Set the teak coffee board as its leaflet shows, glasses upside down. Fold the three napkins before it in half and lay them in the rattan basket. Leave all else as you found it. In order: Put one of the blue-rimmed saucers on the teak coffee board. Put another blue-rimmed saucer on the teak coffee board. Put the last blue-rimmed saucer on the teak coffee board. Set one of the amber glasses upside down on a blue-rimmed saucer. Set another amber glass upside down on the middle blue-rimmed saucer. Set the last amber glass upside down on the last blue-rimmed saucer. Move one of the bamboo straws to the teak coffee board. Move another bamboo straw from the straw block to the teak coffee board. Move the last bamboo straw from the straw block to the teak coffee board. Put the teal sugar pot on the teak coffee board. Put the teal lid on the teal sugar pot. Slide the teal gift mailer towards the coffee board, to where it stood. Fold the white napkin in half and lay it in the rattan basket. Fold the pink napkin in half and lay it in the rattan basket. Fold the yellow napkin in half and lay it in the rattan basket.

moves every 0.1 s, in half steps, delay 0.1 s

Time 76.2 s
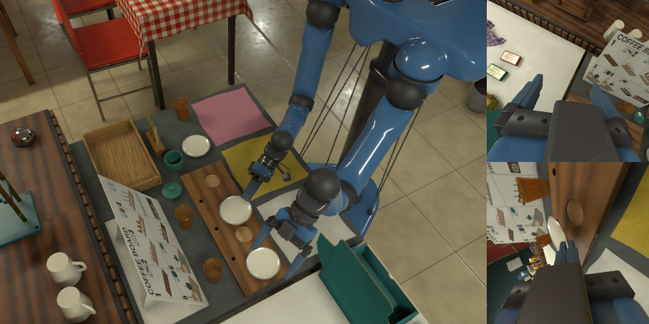C554 R514816438450559437536581546004e567808547 L525747356454574452428500569094e579770418

R534508435500494500500
R531516443
R520524467
R507530490
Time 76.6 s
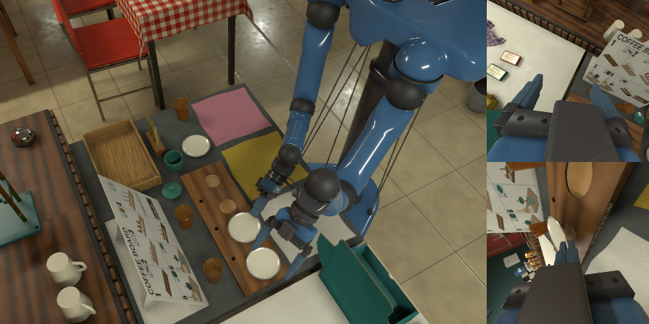C554 R520821426451559435535581547004e568805540 L526747356454574452428500569094e579770418

R500520503
R499506504
hold
R500500500
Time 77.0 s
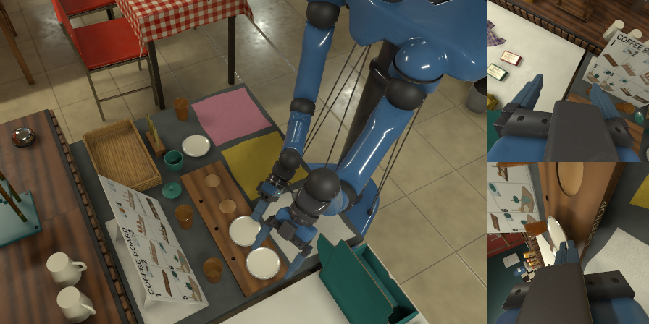C554 R520822427451559435535581547004e568805540 L525747356454574452428500569094e579770418

hold
R500500500
R500502500
R499506502
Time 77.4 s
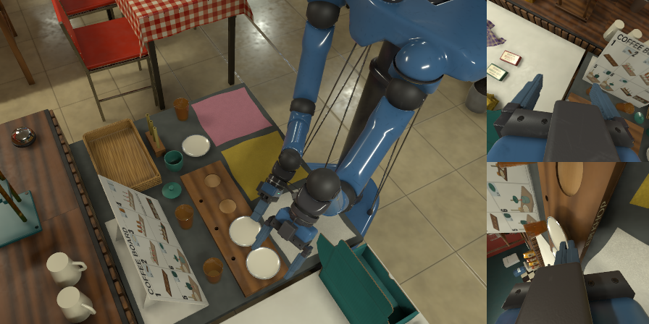C554 R520823426451559435535581547004e568805540 L526747356454574452428500569094e579770418

R499508502
R502508501
R502506501
R500504500498500499500
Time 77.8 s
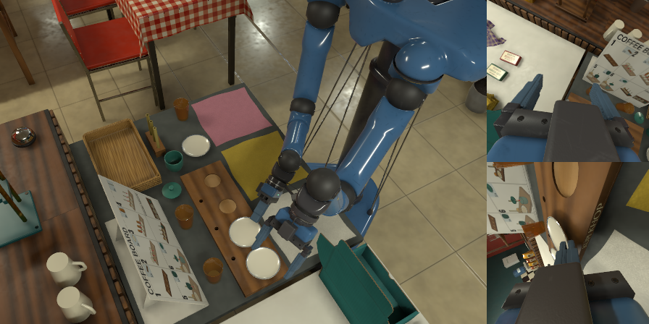C554 R520825427451559435535581547004e568805541 L526747356454574452428500569094e579770418

R500504500
hold
hold
hold
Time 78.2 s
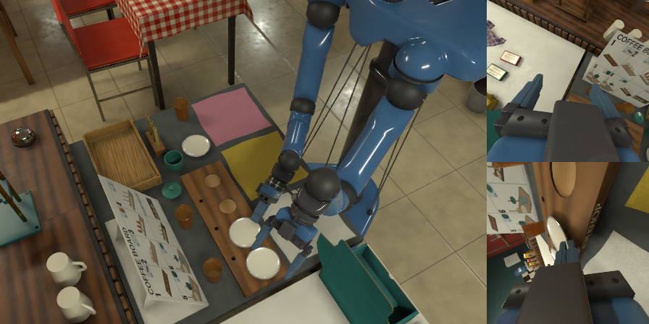C554 R520825427451558435535581546004e568806541 L526747356454574452428500569094e579770418

R499502502503500500510
R499500502503500500509
hold
hold
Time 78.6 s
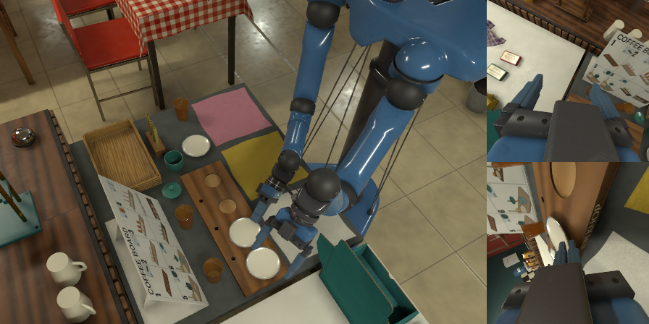C554 R520825427452559435535581547013e568806541 L526747356454574452428500569094e579770418

hold
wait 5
R502500501
R505500506
R507498510
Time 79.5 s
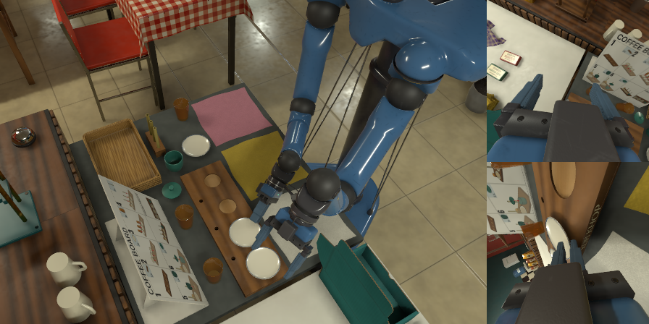C554 R520825427452559435535581547013e568806541 L525747356454574452428500569094e579770418

R510494513
R512488514
R512480514
R509480512
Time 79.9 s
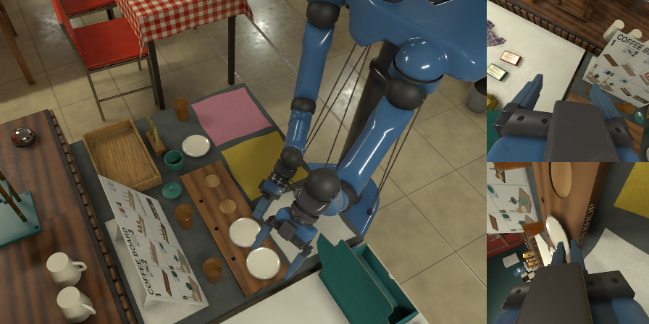C554 R523823430452559435535581547013e569807544 L526747356454574452428500569094e579770418

hold
hold
hold
hold
R498494519500504500500
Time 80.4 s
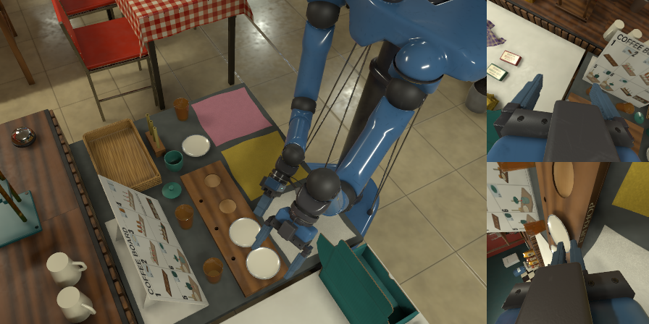C554 R523821431451559436536581547013e569807544 L526747356454574452428500569094e579770418

R494488541500506500500
R491484566501508498500
R486480582501512498500
R477484588501514498500
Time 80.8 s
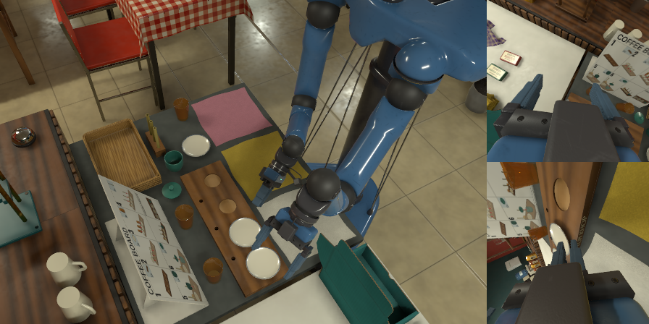C554 R521818444448560439539580545013e571809553 L526747356454574452428500569094e579770418

R468492586501512498500
R462500584502512497500
R457502583502514497500
R456504582503512500500
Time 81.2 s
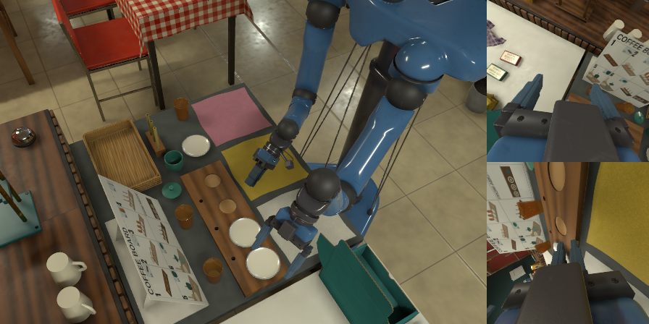C554 R512817465443562445545579542013e573811565 L526747356454574452428500569094e579770418

R457504583503512500500
R457504583502512497500
R457504583502512497500
R457504583504514498500
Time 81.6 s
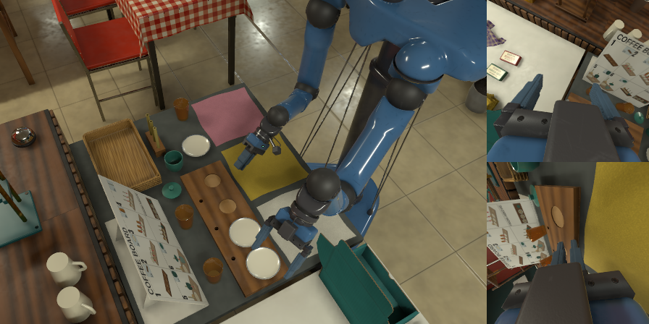C554 R503818482441564451550577539013e576812574 L526747356454574452428500569094e579770418

R457504583503514500500
R457502583501512498500
R457502583502512497500
R457504583502512497500
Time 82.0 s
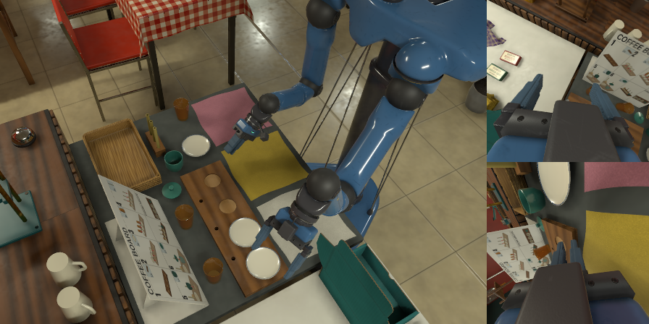C554 R493819502437566458556575535013e581812579 L526747356454574452428500569094e579770418

R457506580503512500500
R453520569503512500500
R446534555501510498500
R452536537500508500500
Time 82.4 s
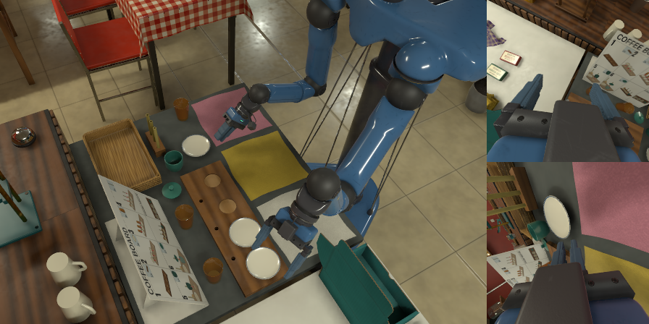C554 R483824515435567463559574532013e584811579 L526747356454574452428500569094e579770418

R465528523
R482514511
hold
hold
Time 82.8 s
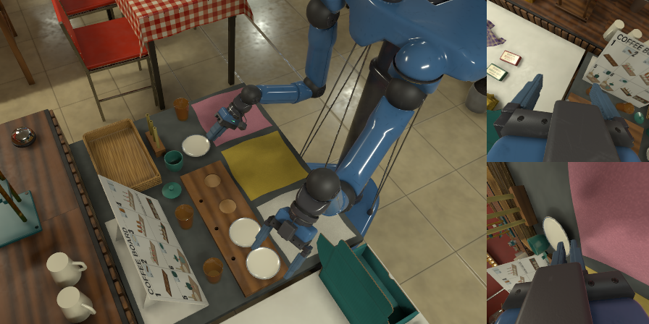C554 R478827519434567464559575531013e583812578 L526747356454574452428500569094e579770418

hold
hold
R500502500
R498502499
R497502498
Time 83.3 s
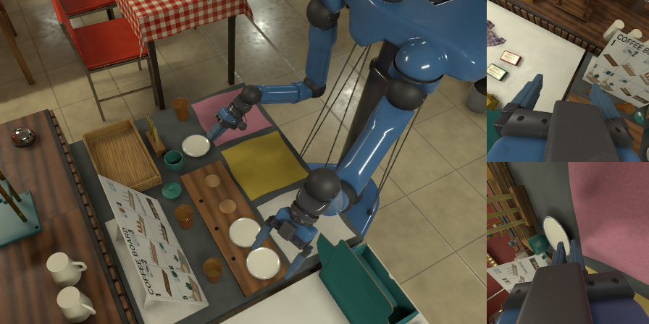C554 R478828518434567464559575531013e583812578 L525747356454574452428500569094e579770418

R495504496
R494506495503500500500
R494506495
R495506496
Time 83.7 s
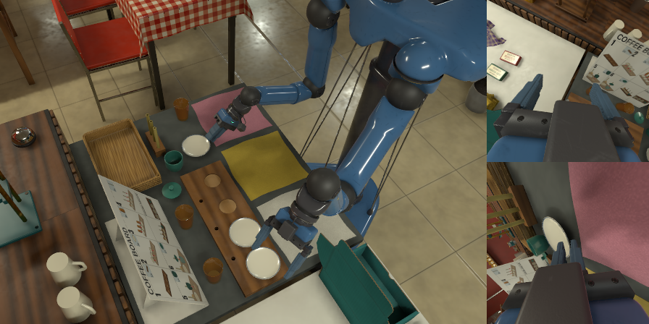C554 R477829517435567465559574532013e582812577 L526747356454574452428500569094e579770418

R495504496
hold
hold
hold
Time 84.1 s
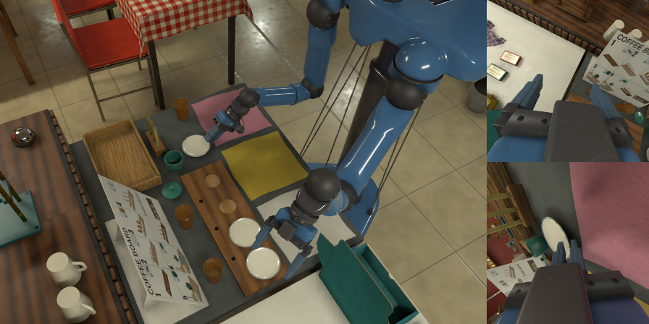C554 R476830517434567465559574532013e581812576 L526747356454574452428500569094e579770418

R500500500500500500487
hold
hold
hold
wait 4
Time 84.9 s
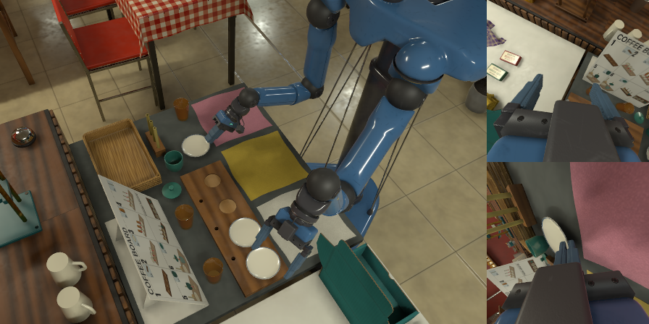C554 R476829517434567465559575532004e581812576 L526747356454574452428500569094e579770418

hold
hold
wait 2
R500494500
R500488500500500500500
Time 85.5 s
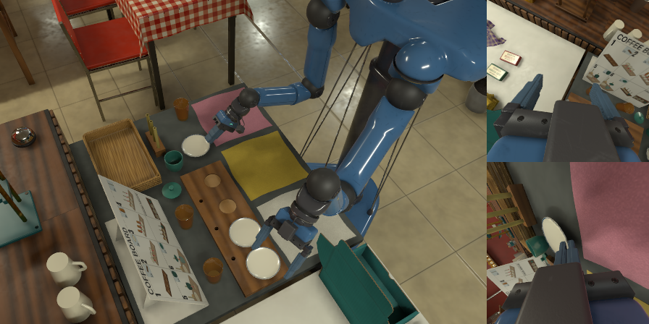C554 R476829517434566465558575531004e581812576 L526747356454574452428500569094e579770418

R502480501499500502500
R502474501498500503500
R500470500
R498468499498500503500
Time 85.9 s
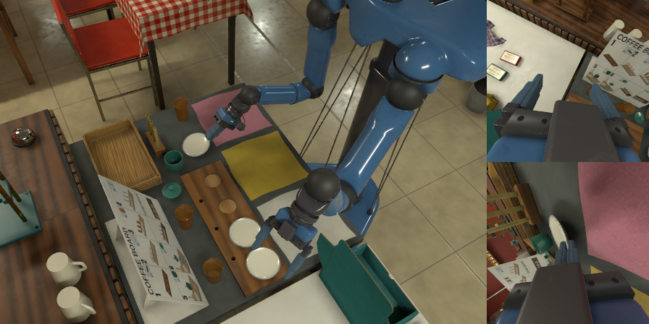C554 R476823517433565464557576531000e581812576 L526747356454574452428500569094e579770418

R498470499498500503500
R500480500
hold
R500500500
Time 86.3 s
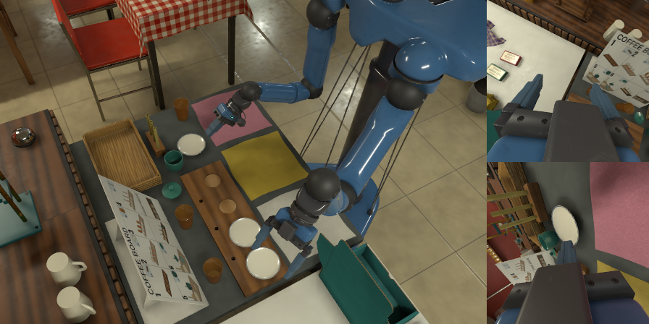C554 R476820517432564464556577530000e580812576 L526747356454574452428500569094e579770418

R500500500500500500510
R500500503500500500507
R500504507499500502510
R498510509
R498514513499500502513
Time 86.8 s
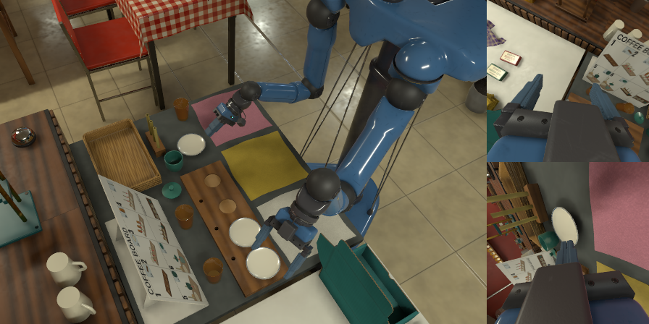C554 R476821518432563463556578529004e581812576 L526747356454574452428500569094e579770418

R496516512499500504500
R496518509
R496518505
R497514500
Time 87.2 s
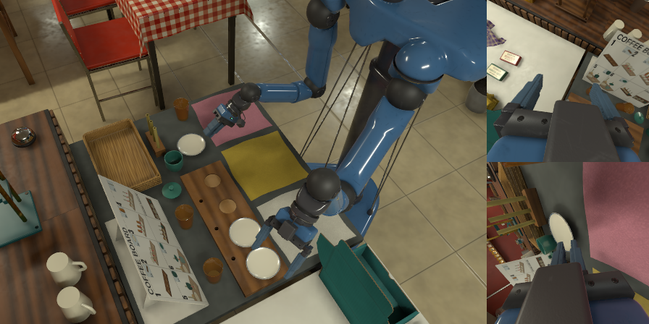C554 R475825520431562463554579529013e584812577 L526747356454574452428500569094e579770418

R498508499
hold
R500500500
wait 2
R500500500
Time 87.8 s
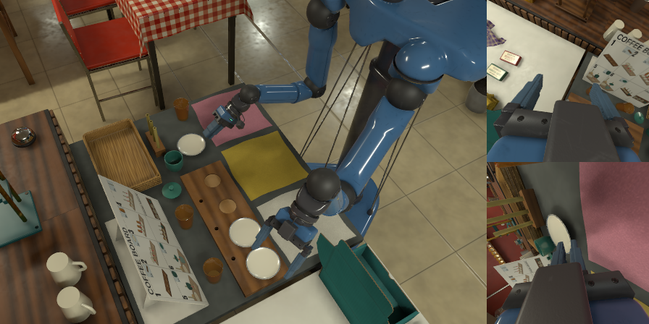C554 R475826520431562463554579529013e584812577 L526747356454574452428500569094e579770418

R498502499
R498506499
R497508498
R496508499
R494508498
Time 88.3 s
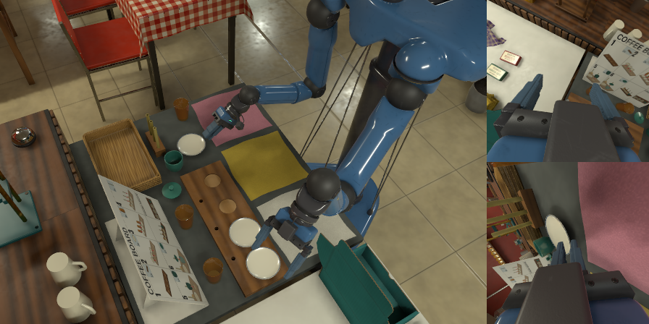C554 R474827519431562463554579529013e583812577 L526747356454574452428500569094e579770418

R494508498
R494508495
R494506495
R492506497
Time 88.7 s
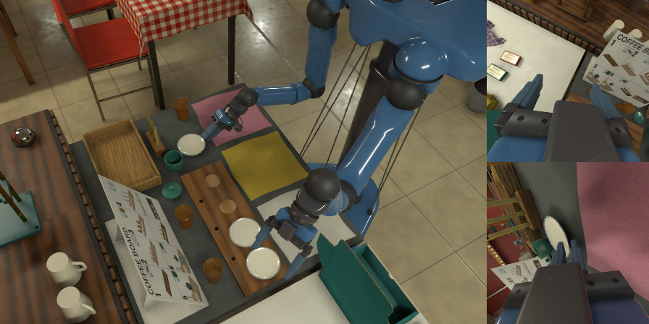C554 R473829519431562463554579529013e582812577 L526747356454574452428500569094e579770418

R494504498
R497502498
R498500499
hold
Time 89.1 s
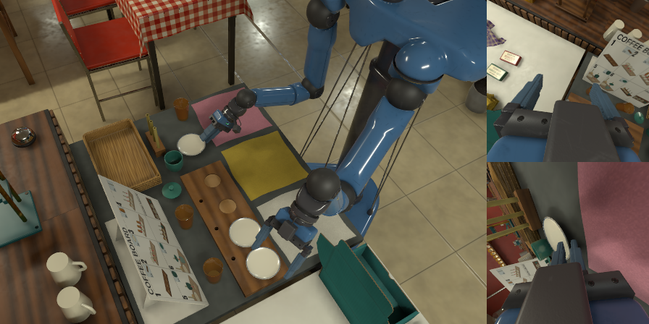C554 R472830518431562463554579529013e581812576 L526747356454574452428500569094e579770418

R500500500
hold
hold
R500500500499500502487
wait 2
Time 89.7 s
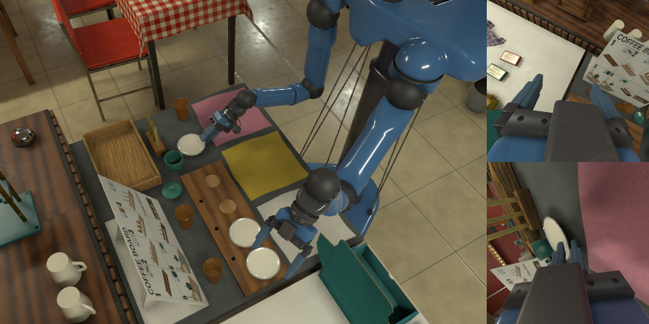C554 R471830518430561463554579529013e582812576 L526747356454574452428500569094e579770418

hold
hold
hold
hold
hold
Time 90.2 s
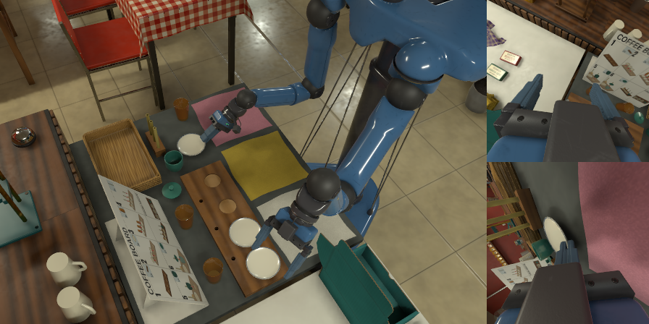C554 R471830518430561463553580528003e582812576 L526747356454574452428500569094e579770418

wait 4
R502496501
R502490501502498497500
R500484500
R500480500500500497500
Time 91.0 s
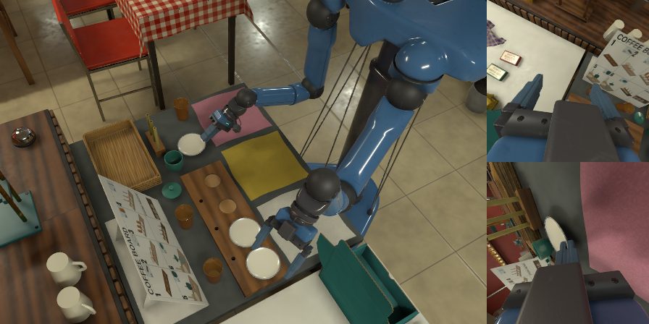C554 R472829518431562463554578530002e581812576 L526747356454574452428500569094e579770418

R501478498
R501478498500500500500
R501478498
R502478497
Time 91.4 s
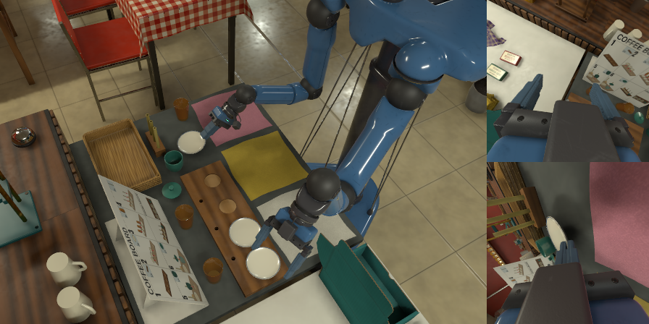C554 R472823518432563463555578530002e579812575 L526747356454574452428500569094e579770418

R501478496
R500480497
R501484498
R501488498
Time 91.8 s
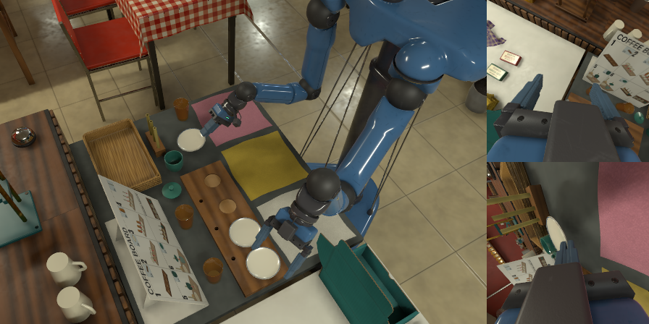C554 R472820517432563463555578530002e578812574 L525747356454574452428500569094e579770418

hold
R500496500
hold
hold
hold
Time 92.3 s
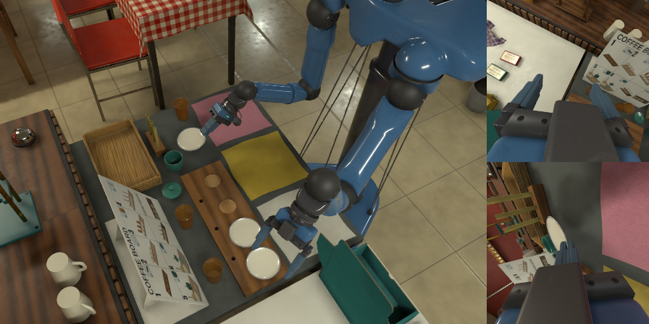C554 R472819517431563463555578530002e578812574 L525747356454574452428500569094e579770418

R512498491499498502500
R523496480499496504500
R533494467499496504500
R538492456498494503500
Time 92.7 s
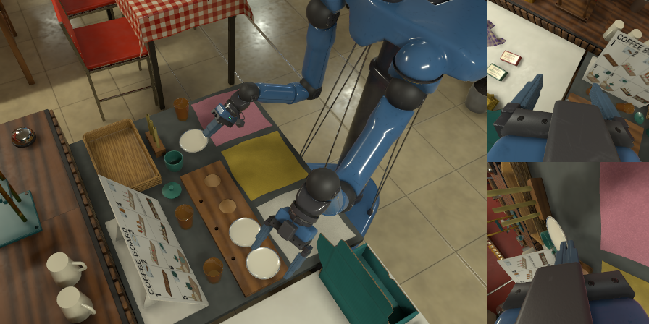C554 R476818513431561461553579530002e580812576 L525747356454574452428500569094e579770418

R535494447498492503500
R531496443499492502500
R527496440500492500500
R527496440500492500500
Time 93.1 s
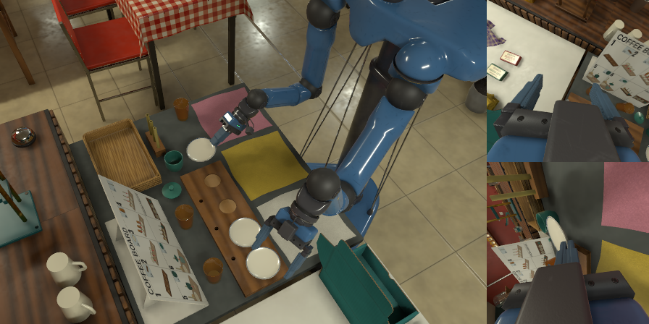C554 R484817500433560457550580533002e578812575 L526747356454574452428500569094e579770418

R529496442499492502500
R529498442497492500500
R529496442498490499500
R529496442500490500500
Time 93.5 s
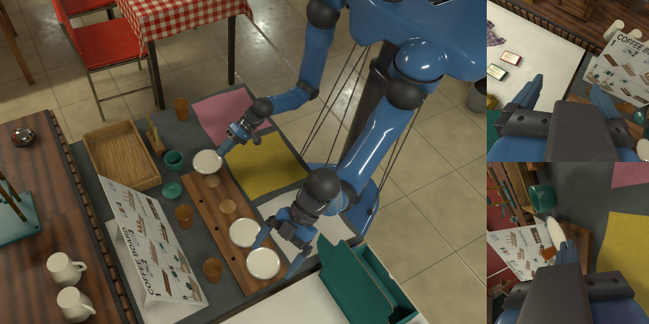C554 R490817487435559452548580535002e575812572 L526747356454574452428500569094e579770418

R527498440499492502500
R527496440499492502500
R529496442500492500500
R529496442500492500500
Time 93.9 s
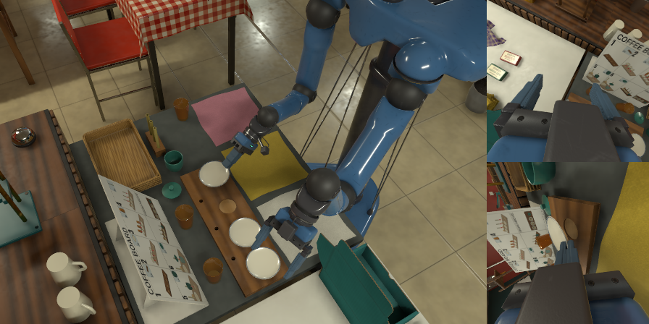C554 R496816474438559449545581538002e572812567 L525747356454574452428500569094e579770418

R527496440497492500500
R529496442497492500500
R529500442500494500500
R528506443
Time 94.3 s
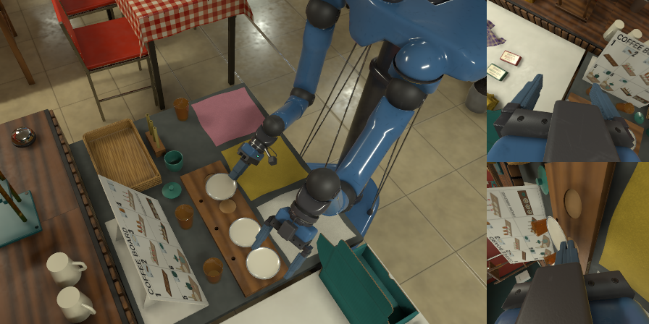C554 R502816460441559445543581540002e570811560 L525747356454574452428500569094e579770418

R526514449
R521522458
R512526477
R503526492
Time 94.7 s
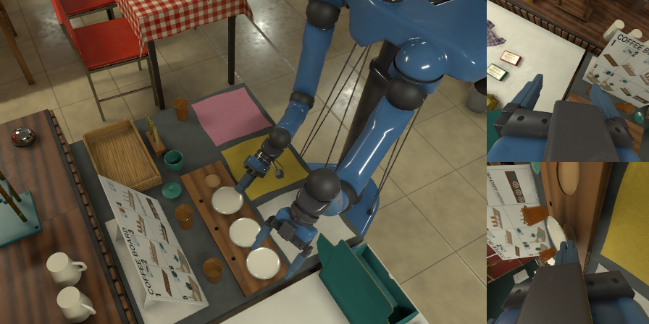C554 R507822451441559445543581540002e569810555 L526747356454574452428500569094e579770418

R500518500
hold
hold
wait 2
R502500501
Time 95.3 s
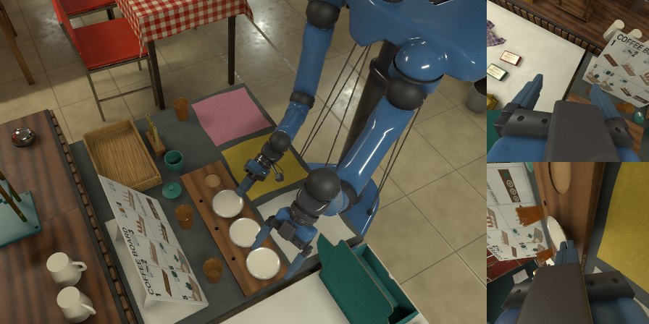C554 R507823451441559445543581540002e569810556 L526747356454574452428500569094e579770418

R502504501
R500506500499498502500
R499506502
R500508503
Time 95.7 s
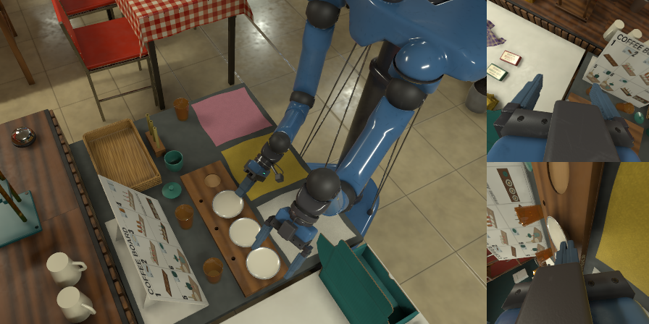C554 R507825452441558444542581540002e569810556 L526747356454574452428500569094e579770418

R502508501
hold
R500504500
hold
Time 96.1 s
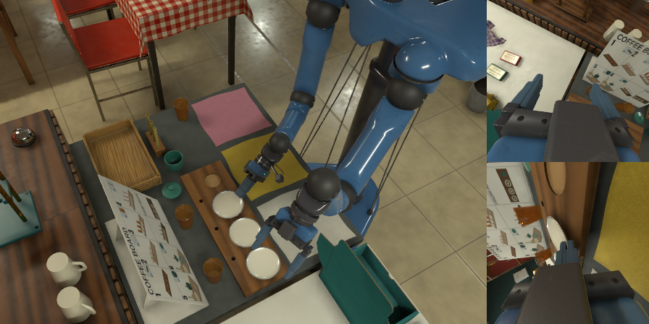C554 R507826452441558444542582540002e570810557 L526747356454574452428500569094e579770418

hold
hold
R500500500501500498511
hold
hold
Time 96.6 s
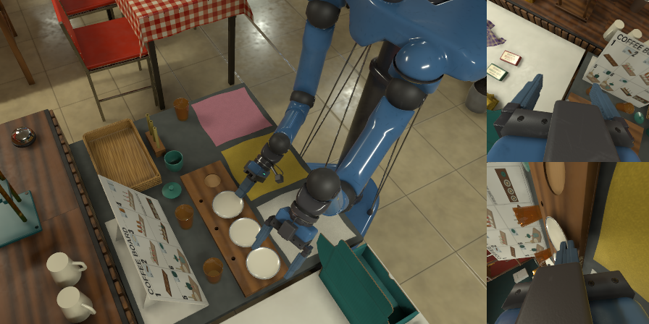C554 R506825452441558444542581540012e570810557 L526747356454574452428500569094e579770418

hold
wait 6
R502502504
R507502508
R512502511
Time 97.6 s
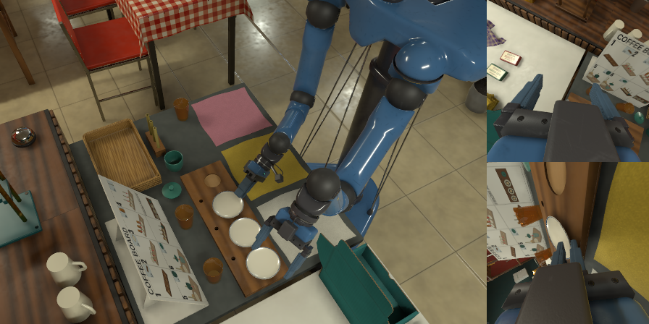C554 R507825452441558444542581540013e570810557 L526747356454574452428500569094e579770418

R516500515
R518492516
R516482515
R512480511
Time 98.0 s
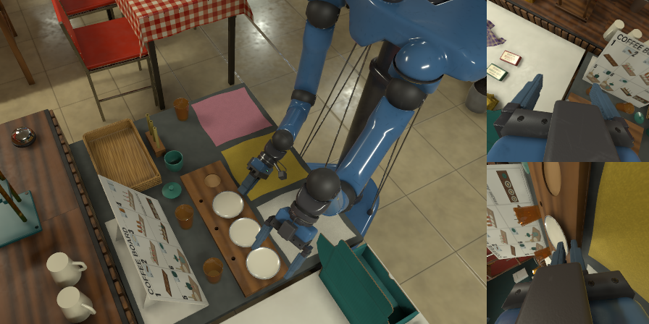C554 R511823456441559444542581540013e571811560 L526747356454574452428500569094e579770418

hold
hold
hold
hold
R498486513500500500506 L494510505501502498500
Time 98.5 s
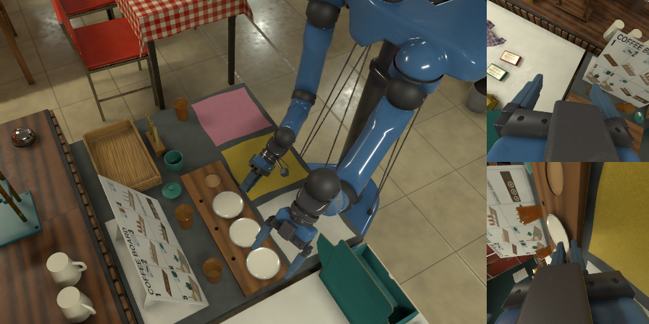C554 R511822456441559444543581540013e571811561 L526747356454574452428500569094e579770418

R496472529500500500517 L486522512502504497500
R492460547 L476534519505506494500
R492452557499498502513 L469542524506506492500
R495458546493488502500 L468546526506508492500
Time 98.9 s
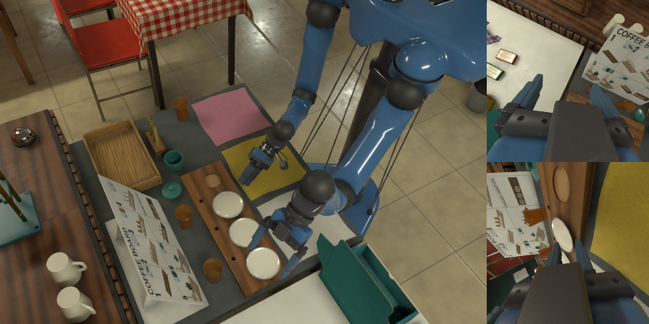C554 R510815463441558444542581540035e573812566 L522753359455577456430500572094e578772421

R497468530486480505505 L468546526506508492500
R499472524484476505500 L468546526506508492500
R500472523482474507505 L469546524506508492500
R500472523482476507500 L469546524506508492500
